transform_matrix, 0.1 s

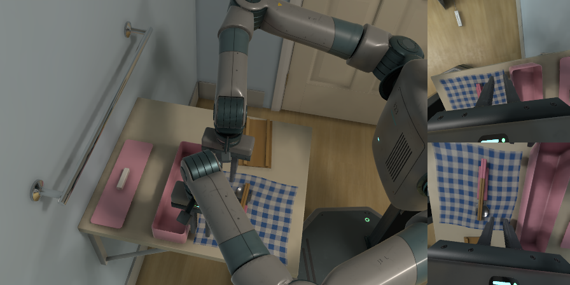R 542 -35 57, 0 0 -100, 96 -29 0, 26. L 614 140 74, 0 0 -100, 96 -29 0, 26. Base. Camera 616 648 1057, -3 -62 -78, -100 3 2
right matrix: 0.290 0.957 0.001 0.542 0.957 -0.290 0.002 -0.035 0.002 0.000 -1.000 0.057; gripper: 0.026
left matrix: 0.287 0.958 0.004 0.614 0.958 -0.287 0.004 0.140 0.005 0.002 -1.000 0.074; gripper: 0.026
base: 0.000 0.000 0.000

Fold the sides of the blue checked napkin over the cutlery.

right matrix: 0.291 0.957 0.002 0.561 0.957 -0.291 -0.002 -0.070 -0.001 0.003 -1.000 0.041
left matrix: 0.287 0.958 0.005 0.617 0.958 -0.287 0.000 0.124 0.002 0.004 -1.000 0.042
